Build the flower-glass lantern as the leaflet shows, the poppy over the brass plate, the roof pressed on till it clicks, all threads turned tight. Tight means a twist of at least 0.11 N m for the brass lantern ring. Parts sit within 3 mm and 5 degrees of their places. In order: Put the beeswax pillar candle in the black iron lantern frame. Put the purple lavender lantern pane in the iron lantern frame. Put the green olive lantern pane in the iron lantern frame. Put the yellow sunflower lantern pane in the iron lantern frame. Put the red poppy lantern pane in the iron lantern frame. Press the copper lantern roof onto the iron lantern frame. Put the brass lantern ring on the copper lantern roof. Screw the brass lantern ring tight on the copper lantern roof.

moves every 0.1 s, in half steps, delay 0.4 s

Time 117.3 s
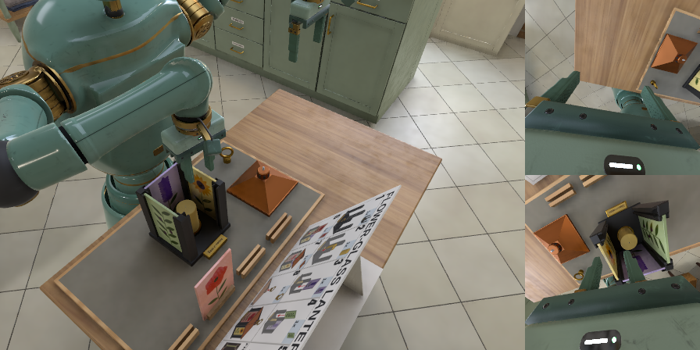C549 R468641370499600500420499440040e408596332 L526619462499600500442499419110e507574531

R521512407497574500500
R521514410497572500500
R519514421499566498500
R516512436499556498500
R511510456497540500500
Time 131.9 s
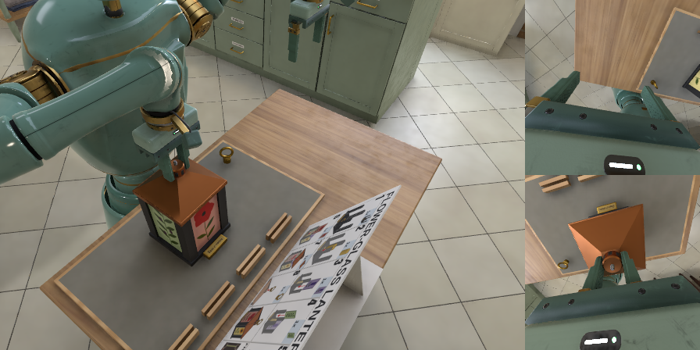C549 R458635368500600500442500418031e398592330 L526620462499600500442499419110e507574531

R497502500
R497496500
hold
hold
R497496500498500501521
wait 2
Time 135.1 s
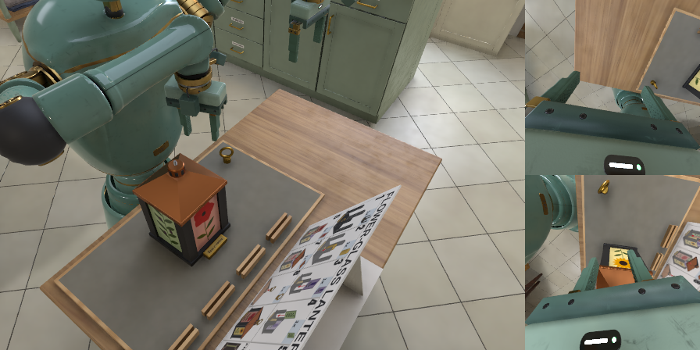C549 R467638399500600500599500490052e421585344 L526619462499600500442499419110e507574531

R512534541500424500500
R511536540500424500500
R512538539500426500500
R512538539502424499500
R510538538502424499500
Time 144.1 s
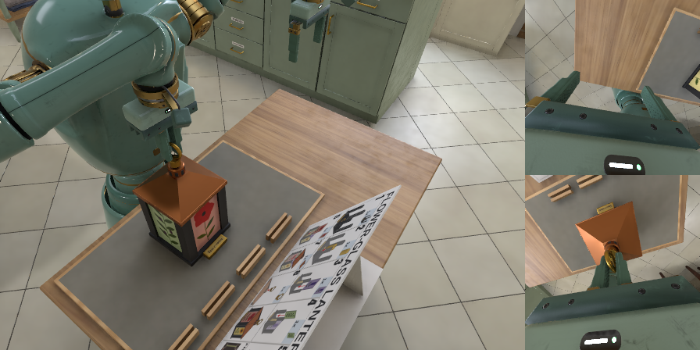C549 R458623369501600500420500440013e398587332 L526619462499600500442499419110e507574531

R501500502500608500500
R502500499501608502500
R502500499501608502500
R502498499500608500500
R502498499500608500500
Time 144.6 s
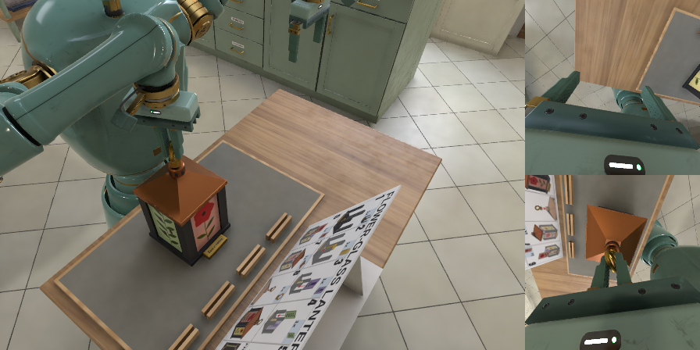C549 R458623369501600500408501539013e401591331 L526619462499600500442499419110e507574531

R499500498500582500500
R499500498500538500500
R500500500500510500500
hold
hold
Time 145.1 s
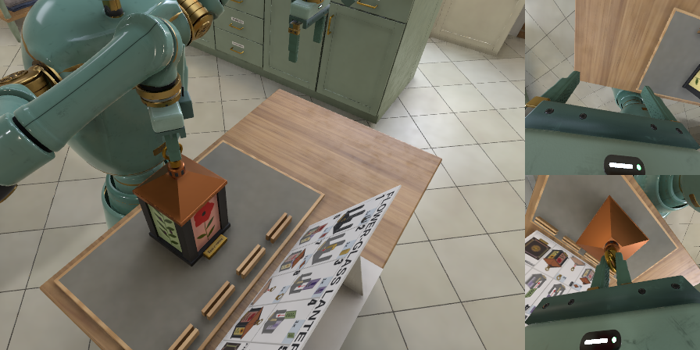C549 R459623368501600500484500599013e403595331 L526619462499600500442499419110e507574531

R498500501500484500539
R498500501500468500500
R498498501500446500500
R498498501500426500500
R498498501500408500500
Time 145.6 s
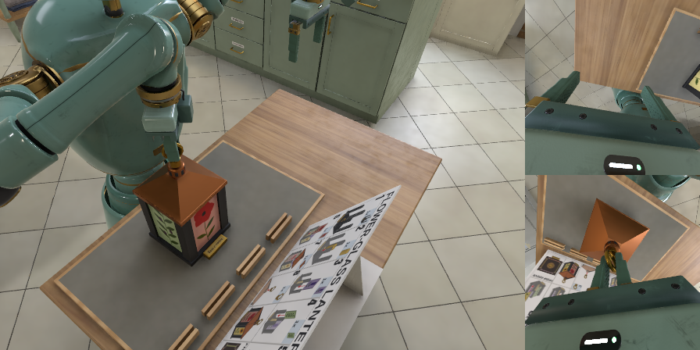C549 R459623368501600500492500600013e403595331 L526619462499600500442499419110e507574531

R497498502499396498500
R497498502499392498500
R496498501500392500500
R497500500500392500500
R497500500500392500500
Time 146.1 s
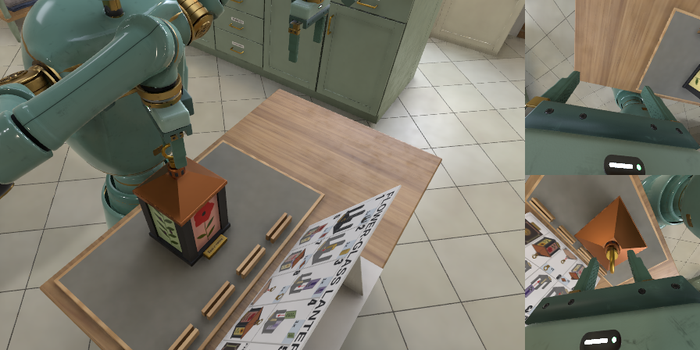C549 R458623369500600500431500573052e401591331 L526619462499600500442499419110e507574531

R496498501500392500500
R497498500499390498500
R497500500499390498500
R497498500500392500500
R499498498500392500500
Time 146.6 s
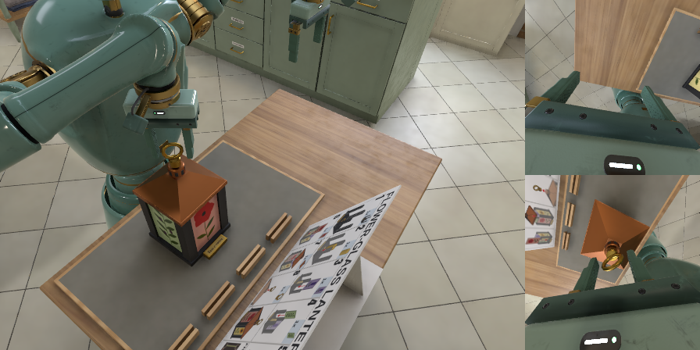C549 R458623369500600500405500467052e399587332 L526619462499600500442499419110e507574531

R499498498500390500500
R499500498499390498500
R499500498499392498500
R499498498500392500500
R500498497500390500500
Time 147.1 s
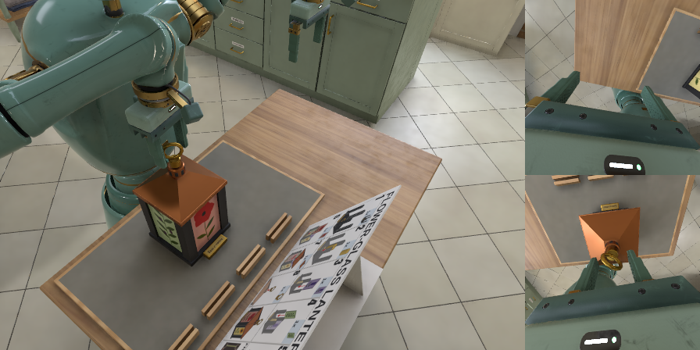C549 R457623368500600500482500402052e397584333 L526619462499600500442499419110e507574531

R502498499500390500500
R500498500500392500500
R500500500500392500500
R500500500500390500500
R503498500499390498500
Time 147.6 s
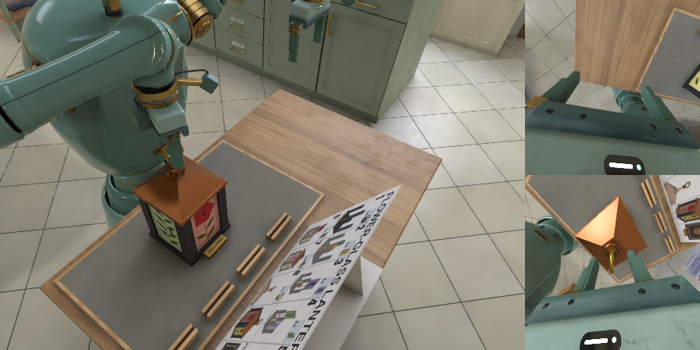C549 R458623368501600500576500435052e395582334 L526619462499600500442499419110e507574531

R503498500499392498500
R501498502498392501500
R500498503498392501500
R500500503500390500500
R500500503500398500500
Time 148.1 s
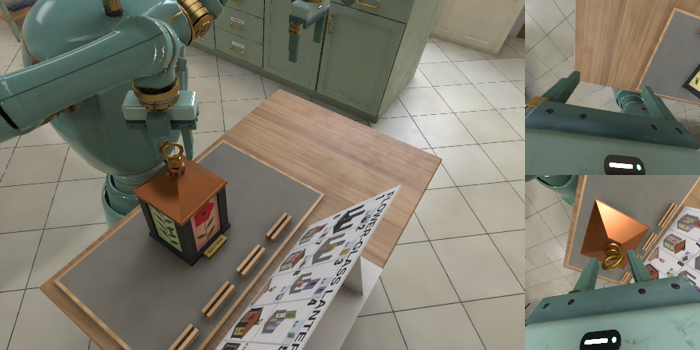C549 R458623368501600500597499524052e395580334 L526619462499600500442499419110e507574531

R500498500500438500500
R500498500
R498500501500498500500
R498500501
R500498500500500500461
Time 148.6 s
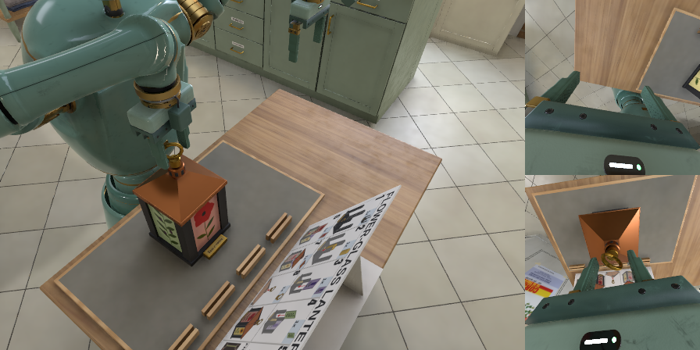C549 R458623368501600500535500594052e395579335 L526619462499600500442499419110e507574531

hold
R498500501
R497500500
R497500500500506500500
R500498500500534500500
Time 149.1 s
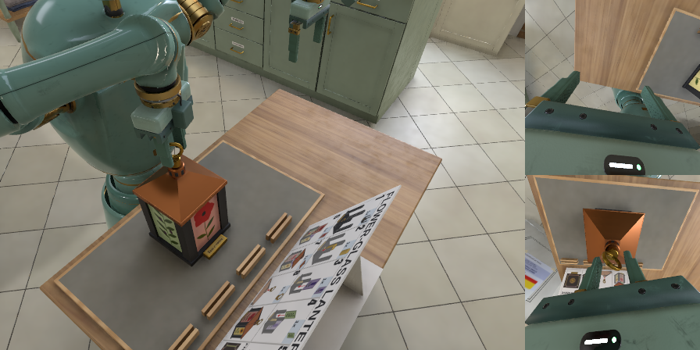C549 R459623368501600500531500595013e395579335 L526619462499600500442499419110e507574531

R500498500500566500500
R497500500500592500500
R496500498500608500500
R496500498500612500500
R496498498500614500500
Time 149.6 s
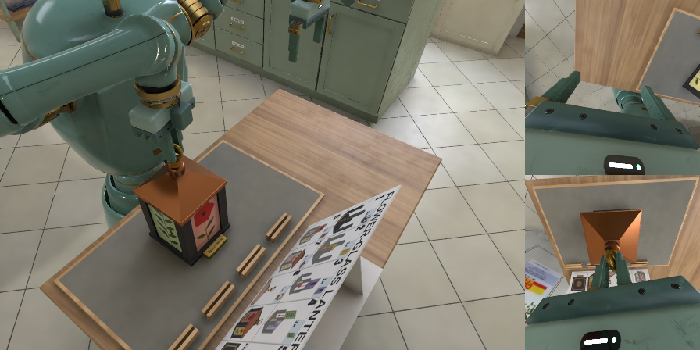C549 R459623368501600500562500578013e395579335 L526619462499600500442499419110e507574531

R497498500502614499500
R496500501502614499500
R496500501500614500500
R497500502500614500500
R497500502500614500500
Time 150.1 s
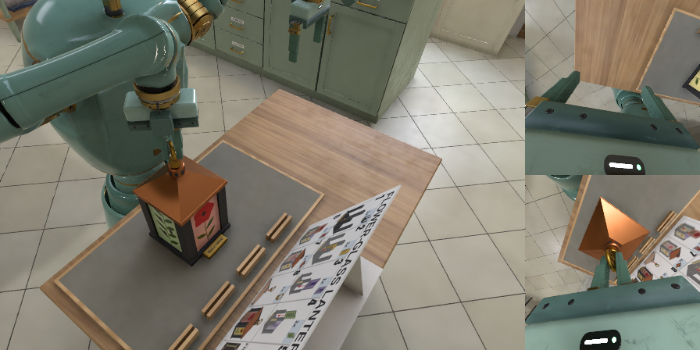C549 R458623368501600500598499482013e395581334 L526619462499600500442499419110e507574531

R497500502500614500500
R498498504500614500500
R498498504500612500500
R498500504500612500500e502504499
R500500503500614500500
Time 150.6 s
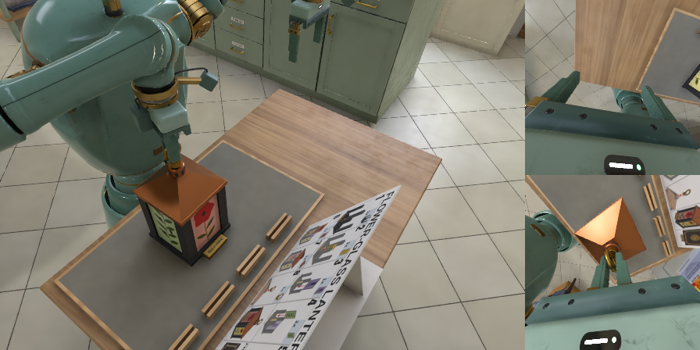C549 R457623368501600500539499408013e396584333 L526619462499600500442499419110e507574531

R500498503500614500500
R501498504502614499500
R500500503502614499500
R501500502500614500500
R501500502501614502500
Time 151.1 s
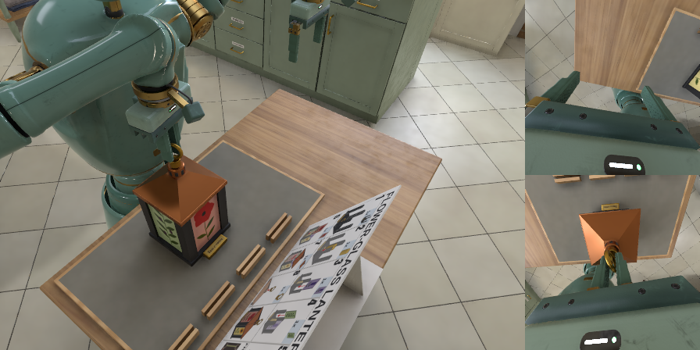C549 R458623369501600500429500430013e398586332 L526619462499600500442499419110e507574531

R503500500501614502500
R503500500500614500500
R502500499500614500500
R502500499500614500500
R502498499500614500500
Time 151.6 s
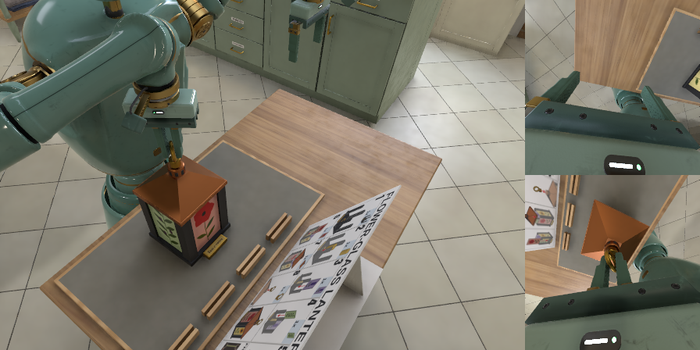C549 R458623369500600500405500531013e400589331 L526619462499600500442499419110e507574531

R500498497500614500500
R499500498500606500500
R500500500500564500500
R500500500500522500500
hold
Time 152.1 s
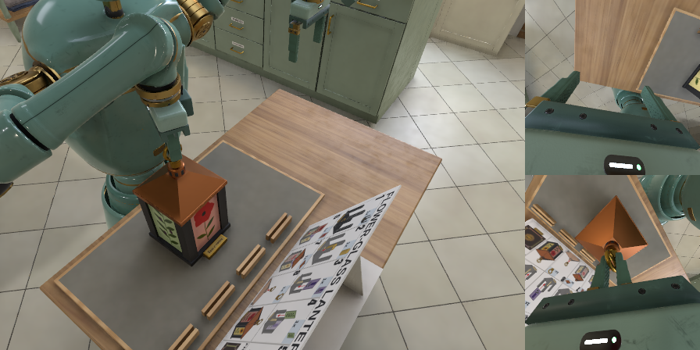C549 R458623368501600500474501596013e403594331 L526619462499600500442499419110e507574531

hold
R498500501500484500539
R498500501500468500500
R498498501500446500500
R498498501500424500500
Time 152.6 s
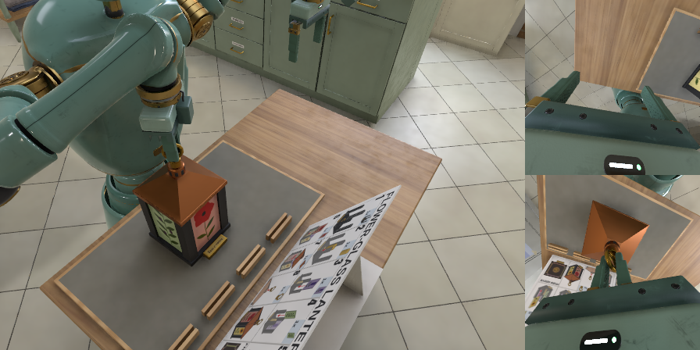C549 R459623368501600499503500600013e403595331 L526619462499600500442499419110e507574531

R498498501500408500500
R498498501500396500500
R497500502500392500500
R497500502500390500500
R496498501499390498500
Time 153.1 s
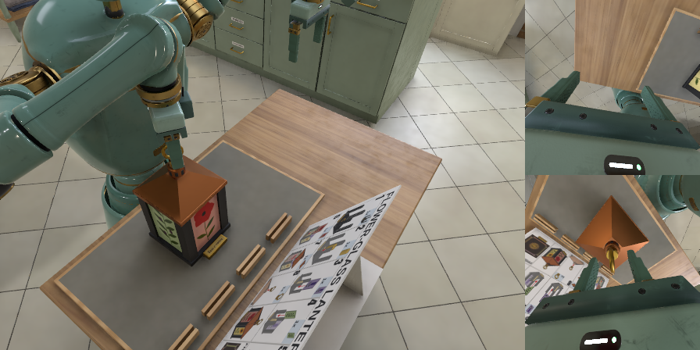C549 R458623368501600500446500584052e402592331 L526619462499600500442499419110e507574531

R497498500499390498500
R497498500500390500500
R497498500500390500500
R497498500500390500500
R497500500500390500500
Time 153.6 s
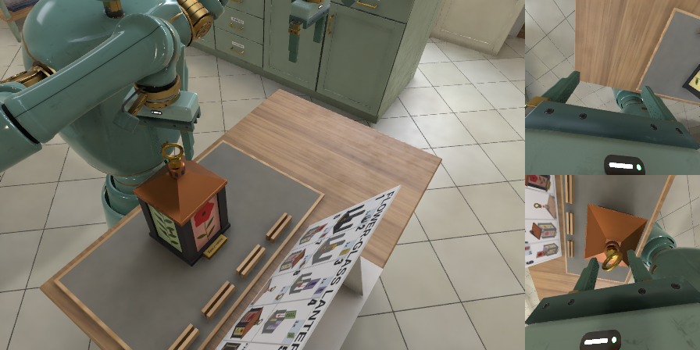C549 R458623369501600500400501495052e399588332 L526619462499600500442499419110e507574531

R499498498499390498500
R497500500499390498500
R499498498500390500500
R499498498500390500500
R499500498500392500500
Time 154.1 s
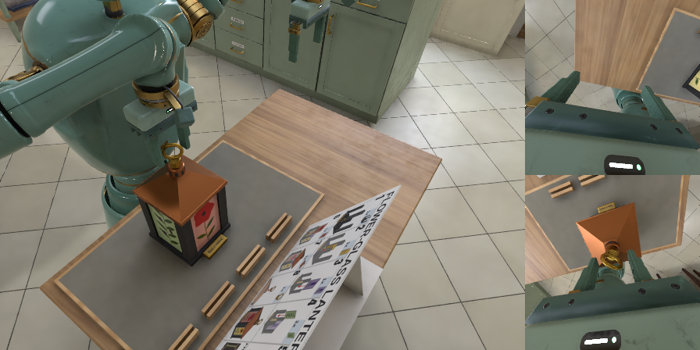C549 R458623368501600500465500406052e397585333 L526619462499600500442499419110e507574531

R499500498500392500500
R502498499500390500500
R502498499499390498500
R500498500499390498500
R500498500500390500500
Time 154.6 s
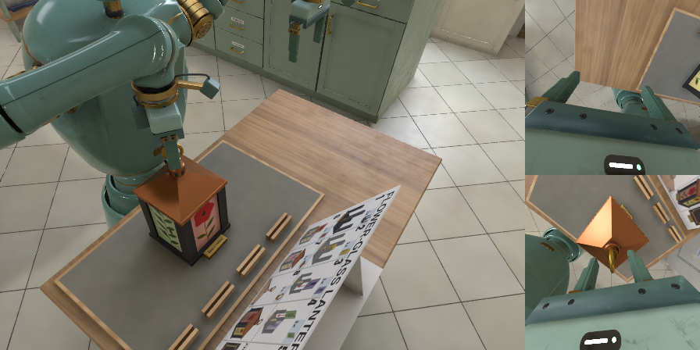C549 R457623368500600500555500417052e395582333 L526619462499600500442499419110e507574531

R501500502500390500500
R503500500500390500500
R501498502498390501500
R501498502498390501500
R501500502500390500500
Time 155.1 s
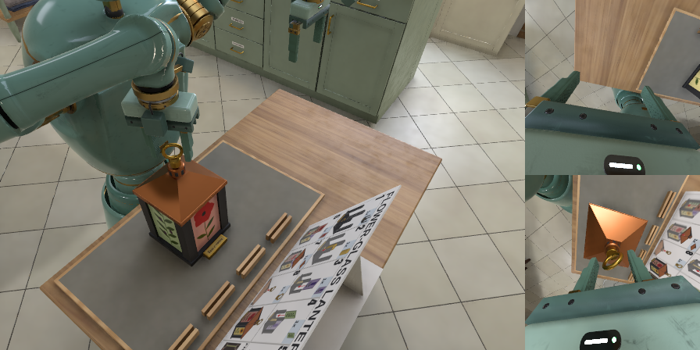C549 R458623368501600500600499508052e395580334 L526619462499600500442499419110e507574531

R500500503500398500500
R498498501500438500500
R498498501500480500500
hold
R500500500500500500500
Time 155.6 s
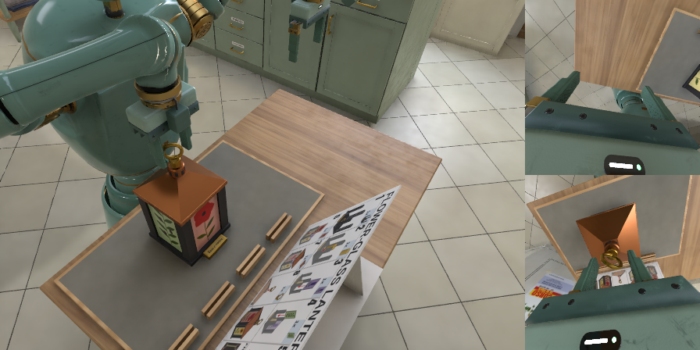C549 R459623368500600500544500590052e395579335 L526619462499600500442499419110e507574531

hold
hold
R498498501500500500461
hold
hold
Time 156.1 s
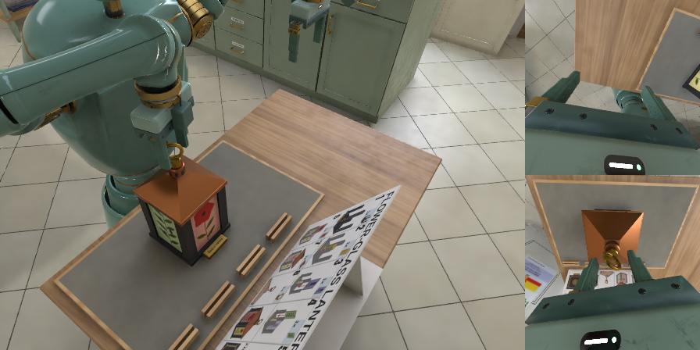C549 R459623368500600500536500593052e395579335 L526619462499600500442499419110e507574531

hold
R497500500500506500500
R497500500500534500500
R499500498500566500500
R498500497500592500500
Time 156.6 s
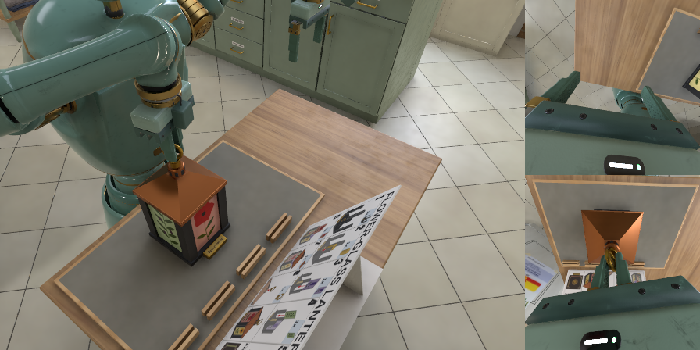C549 R459623368500600500536500593013e395579335 L526619462499600500442499419110e507574531

R496498498500606500500
R497498500500612500500
R497500500500612500500
R497500500500612500500
R496500501500612500500
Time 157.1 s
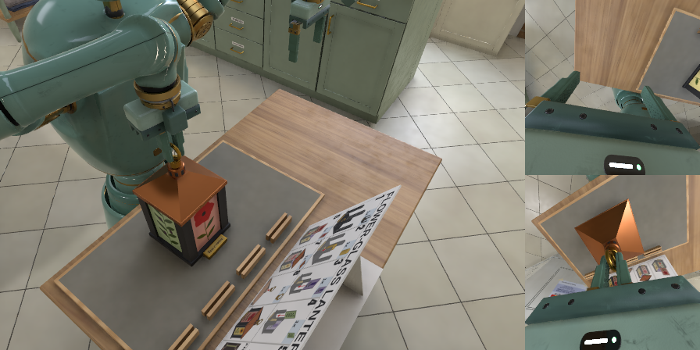C549 R458623368500600500586500551013e395580335 L526620462499600500442499419110e507574531

R496500501500614500500
R497500502500614500500
R497498502500612500500
R497498502502612499500e500506497
R497498502500612500500
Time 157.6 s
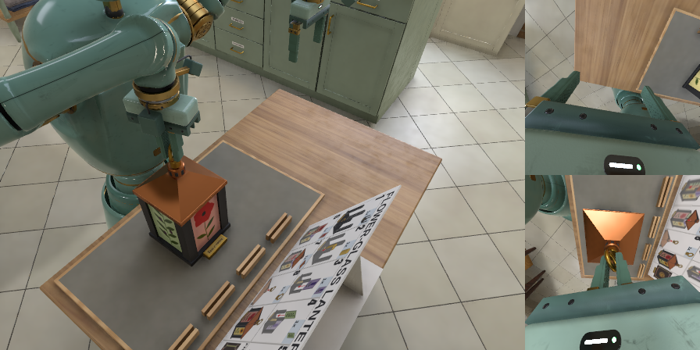C549 R458623368500600500579500439013e396582334 L526620462499600500442499419110e507574531

R498500504500612500500
R500500503500612500500
R500500503500614500500
R500500503500614500500
R500500503500612500500
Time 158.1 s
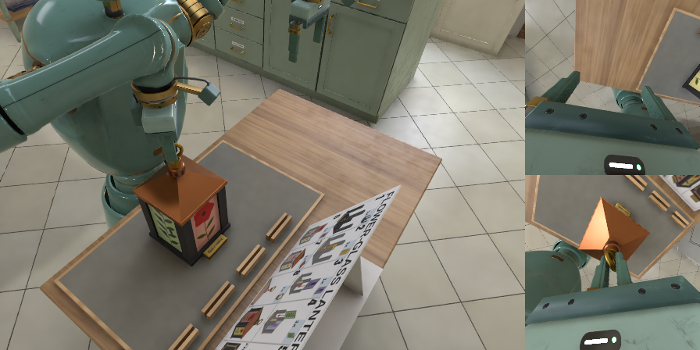C549 R457623368501600500484500401013e396584333 L526619462499600500442499419110e507574531

R501500502500612500500
R501498502500612500500
R501498502500612500500
R501500502500612500500
R501500502502614499500
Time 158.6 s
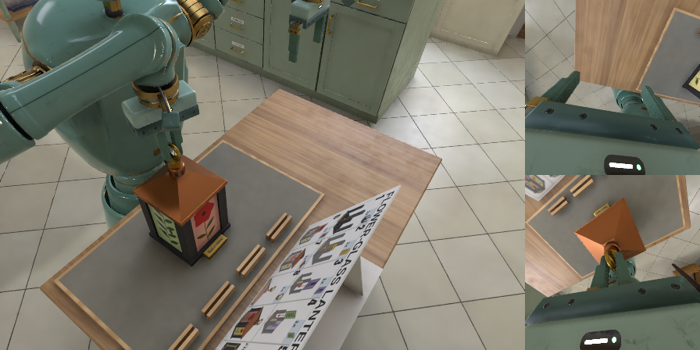C549 R458623369501600500409500458013e398587332 L526619462499600500442499419110e507574531

R502500499502614499500
R502500499501612502500
R502500499501612502500
R502498499500612500500
R499498498500604500500
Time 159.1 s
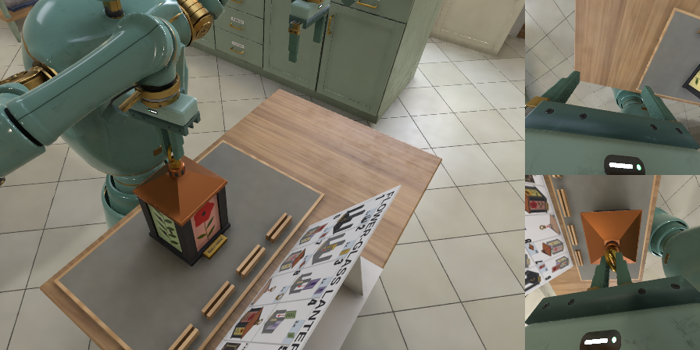C549 R458623369501600500420501560013e401591331 L526619462499600500442499419110e507574531

R499500498500566500500
hold
hold
hold
R498500501500484500539
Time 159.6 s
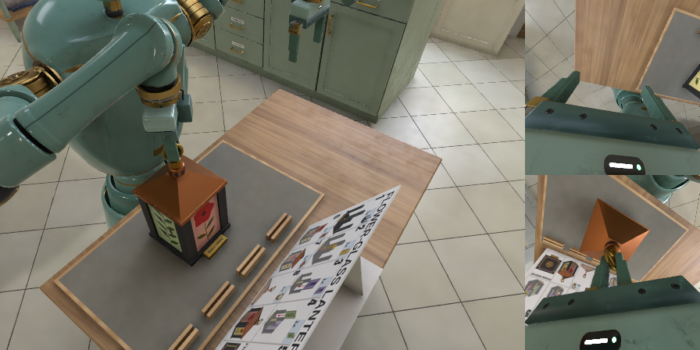C549 R458623368501600500500500600013e403595330 L526619462499600500442499419110e507574531

R498498501500466500500
R498498501500444500500
R498498501500422500500
R498500501500404500500
R498498501499392498500
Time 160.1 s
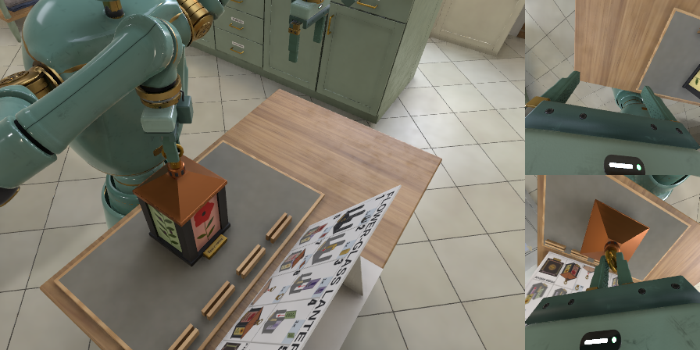C549 R458623368501600500489500599046e403594331 L526619462499600500442499419110e507574531

R497498502499386498500
R497498502500386500500
R496500501500386500500
R497500500500386500500
R497498500499384498500
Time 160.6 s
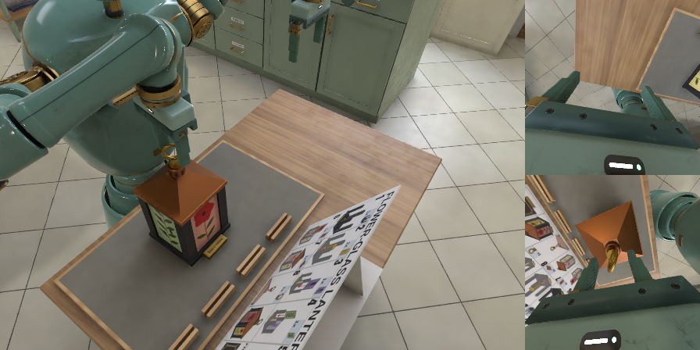C549 R458623369501600500414501551052e401590331 L526619462499600500442499419110e507574531

R497498500499384498500
R497498500500386500500
R497500500500394500500
R498498501500434500500
R498498501500478500500
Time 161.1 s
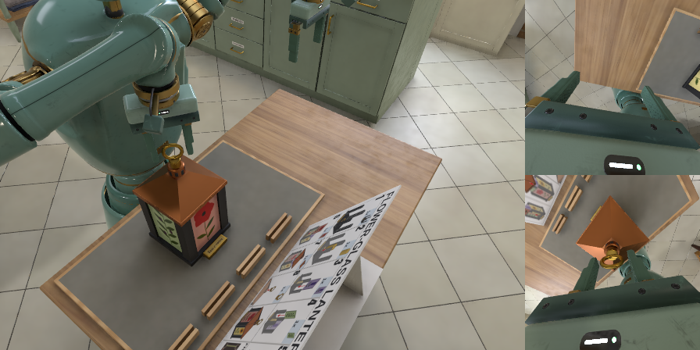C549 R458623369501600500416501446052e398586332 L526619462499600500442499419110e507574531

hold
hold
R500500500499500498461
hold
hold
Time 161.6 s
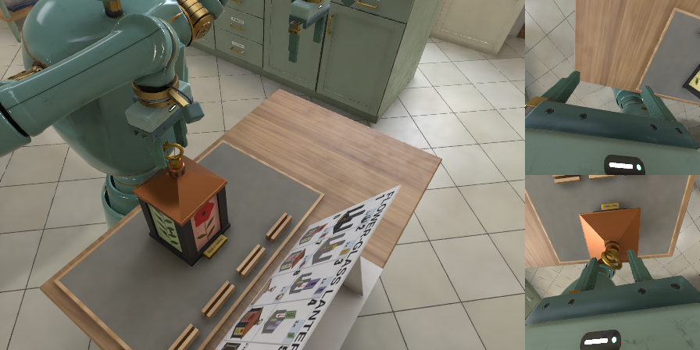C549 R457623369500600500454500411052e397585333 L526619462499600500442499419110e507574531

hold
R498498501500518500500
R498498501500546500500
R501500502501572502500
R501500502501590502500
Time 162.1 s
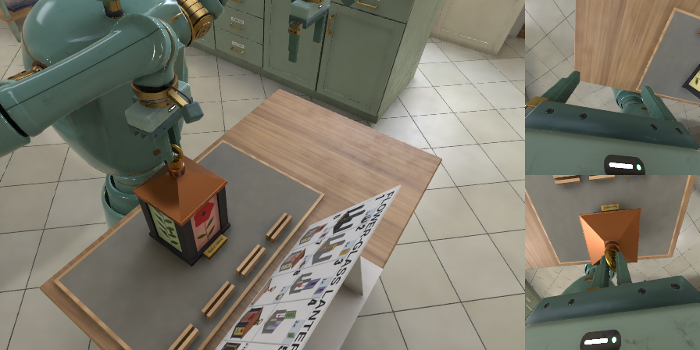C549 R458623368501600500454500411013e397585333 L526619462499600500442499419110e507574531

R501500502500598500500
R501500502500600500500
R501500502500602500500
R501498502500602500500
R501498502500586500500
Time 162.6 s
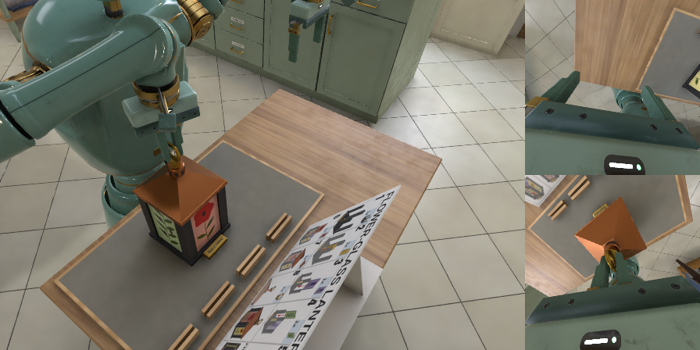C549 R458623368500600500408500462013e398587332 L526619462499600500442499419110e507574531

R501500502500560500500
R500500500500542500500
R500500500500534500500
R500500500500534500497
R500500500500534500509
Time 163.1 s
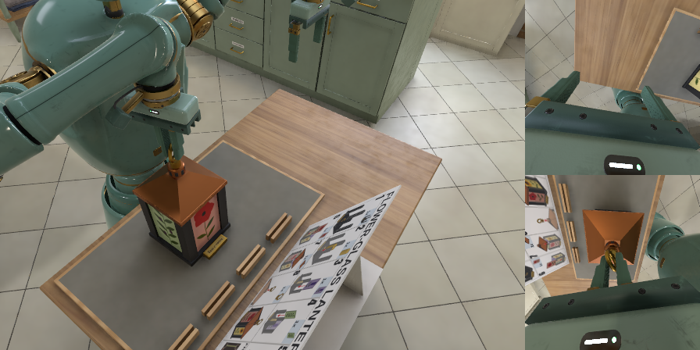C549 R458623369500600500409500542013e400590331 L526619462499600500442499419110e507574531

R500498500500534500500
R500498500500532500500
R500498500502520499500
hold
R500498500499502498500
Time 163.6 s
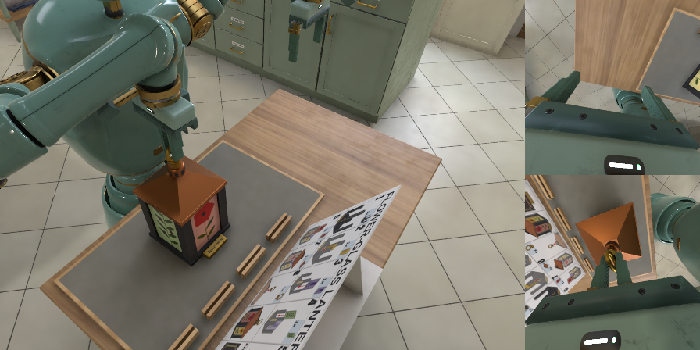C549 R458623369500600500428500569014e401591331 L526619462499600500442499419110e507574531

hold
hold
R500498500500516500500
R500498500500530500500
R500498500500536500500
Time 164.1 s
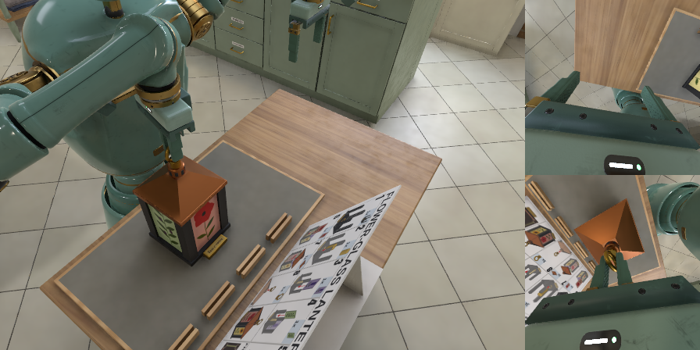C549 R458623369501600500434500575015e401591331 L526619462499600500442499419110e507574531

R502498499500534500500
R498500501500498500506
hold
hold
hold
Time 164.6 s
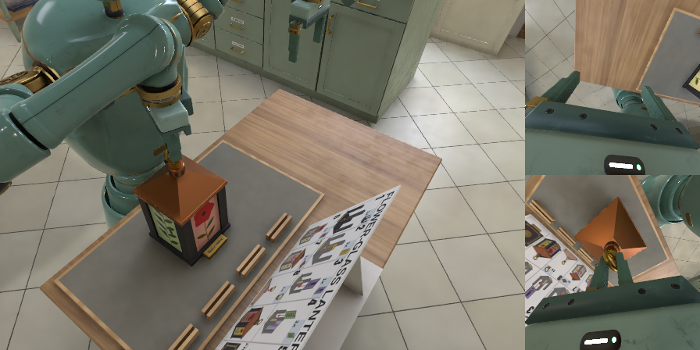C549 R458623369500600500453500588017e402592331 L526619462499600500442499419110e507574531

hold
R499500498500502500540
R499500498500502500540
R498498501499502498540
R498498501499500498525
hold
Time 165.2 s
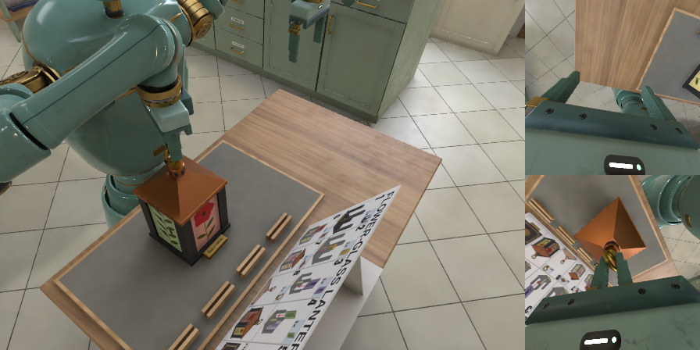C549 R458623368500600501448499585051e402592331 L526619462499600500442499419110e507574531

hold
hold
R498480501
R498452501
R488432507
R473424514
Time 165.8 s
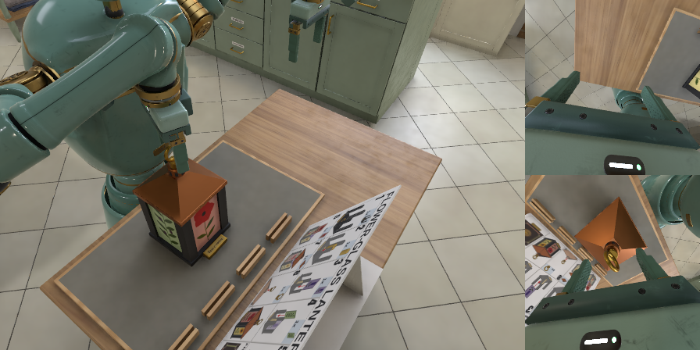C549 R458623368500600500448500585080e402592331 L526619462499600500442499419110e507574531

R458440521
R446466525
R448484521e464484500
R461490515
R477494510
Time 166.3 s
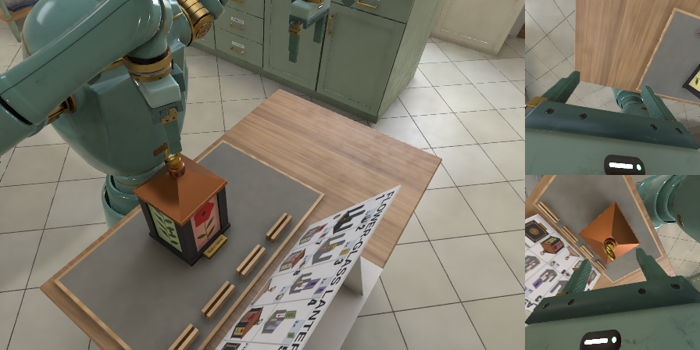C549 R454608370501600500448500585080e398582334 L526619462499600500442499419110e507574531

hold
hold
hold
hold
hold
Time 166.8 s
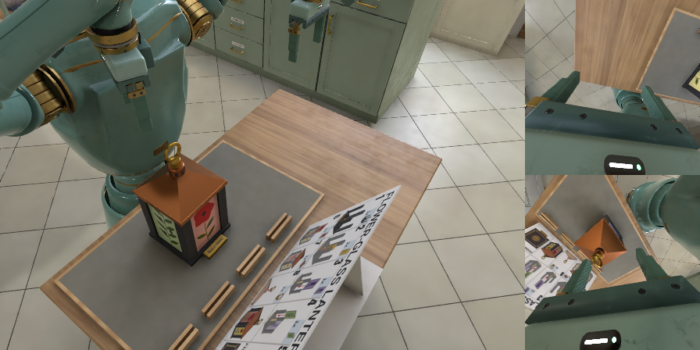C549 R444604375501600500448501585080e393579334 L526619462499600500442499419110e507574531

hold
hold
hold
hold
hold
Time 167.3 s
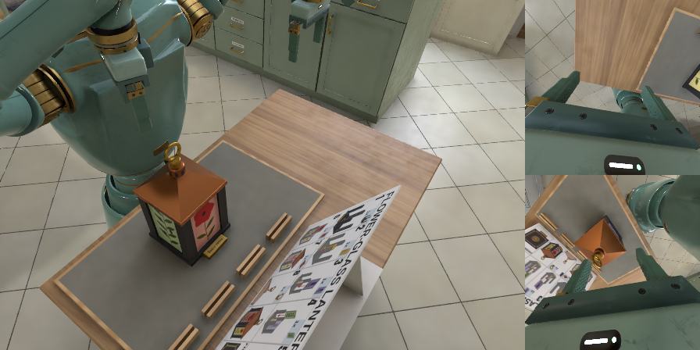C549 R444604374500600500448500585080e393579334 L526619462499600500442499419110e507574531

hold
hold
hold
hold
hold
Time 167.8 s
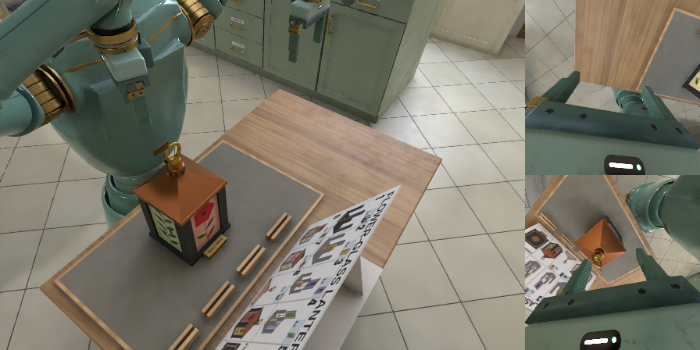C549 R444604374500600500448500585080e393579334 L526619462499600500442499419110e507574531

done
